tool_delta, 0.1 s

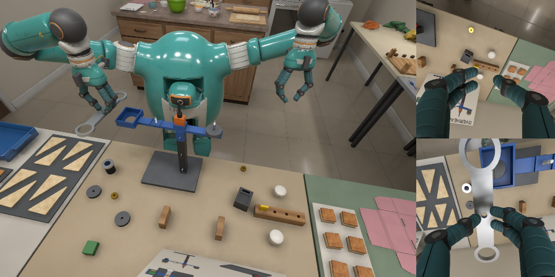R -311 416 509, 0 100 -1, 96 0 -27, 13, tips 0 -16 143, 12 14 145, -12 15 145. L 281 382 555, 2 98 -20, 100 -1 7, 23, tips 0 20 145, 12 -20 147, -12 -20 146. Base. Camera 805, 3 73 68, 100 -4 0

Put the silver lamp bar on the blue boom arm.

R533554497499501495487t500515493i500488496m500488495 L500500500500500500500t500500500i500499500m500500500 B500500500
